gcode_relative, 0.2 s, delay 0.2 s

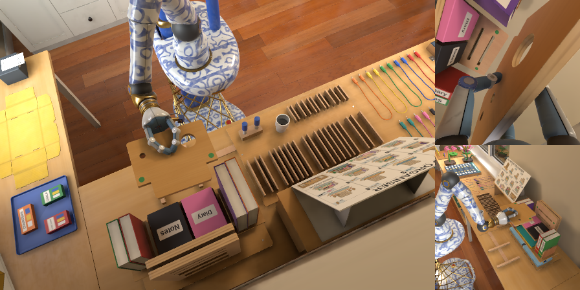R 544 -220 388, 100 7 3, -3 9 100, 6, tips 0 -18 145, 6 4 142, -6 4 143. Base. Camera 929 -170 1129, -42 9 -90, 39 92 -9

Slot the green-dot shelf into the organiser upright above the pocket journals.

G91 G1 X-9.8 Y-11.5 Z-15.1 A1.7 B-0.3 C0.0 S3.7
